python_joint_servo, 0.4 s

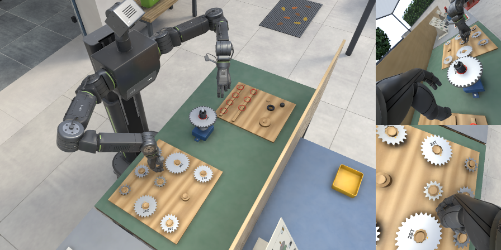R joints 109 55 -126 116 -88 60 -12, 461 -194 64, 25 65 -72, -26 -67 -69, 0, tips 20 61 89, 18 69 105, 2 66 107, -8 27 57, -17 28 51. L joints 109 74 -98 123 99 -57 0, 447 214 215, 2 -1 -100, -65 76 -2, 49, tips 13 -9 104, 20 -70 105, 5 -70 105, -8 -33 55, -18 -33 50. Torso joints 716. Base. Camera 1067 -626 1259, -45 44 -78, 74 67 -4
right.servo_j([1.895, 0.969, -2.195, 2.032, -1.533, 1.053, -0.212])
right.gripper.move(0.000)
right.move_thumb(0.020, 0.061, 0.089)
right.move_index(0.018, 0.069, 0.105)
right.move_middle(0.002, 0.066, 0.107)
right.move_ring(-0.008, 0.027, 0.057)
right.move_little(-0.017, 0.028, 0.051)
left.servo_j([1.899, 1.297, -1.717, 2.152, 1.734, -0.994, -0.006])
left.gripper.move(0.049)
left.move_thumb(0.013, -0.009, 0.104)
left.move_index(0.020, -0.070, 0.105)
left.move_middle(0.005, -0.070, 0.105)
left.move_ring(-0.008, -0.033, 0.055)
left.move_little(-0.018, -0.033, 0.050)
torso.move(0.716)
base.move(0.000, 0.000, 0.000)

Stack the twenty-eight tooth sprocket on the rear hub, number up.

right.servo_j([1.892, 0.966, -2.196, 2.029, -1.536, 1.051, -0.210])
right.move_thumb(0.020, 0.061, 0.088)
right.move_index(0.018, 0.068, 0.105)
right.move_little(-0.016, 0.028, 0.052)
left.servo_j([1.912, 1.429, -1.737, 2.010, 1.864, -1.078, -0.292])
left.move_little(-0.017, -0.033, 0.050)
torso.move(0.718)
